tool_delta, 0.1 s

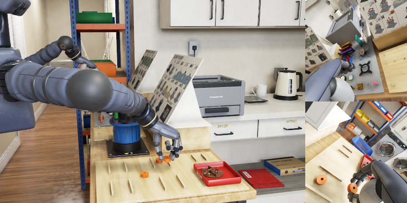R 47 385 960, 4 100 1, 97 -4 22, 19, tips 15 26 124, 23 60 126, 6 60 126, -10 40 63, -21 39 57. L -321 206 1515, 0 100 0, -85 0 -53, 96, tips 15 12 123, 21 -106 124, 4 -106 125, -13 -107 122, -28 -104 102. Base. Camera 446, 0 20 98, 100 1 0

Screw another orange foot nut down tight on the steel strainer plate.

R502502474500501479485t500509498i499496498m500494497r500500497l501500498 L500500500 B500500500
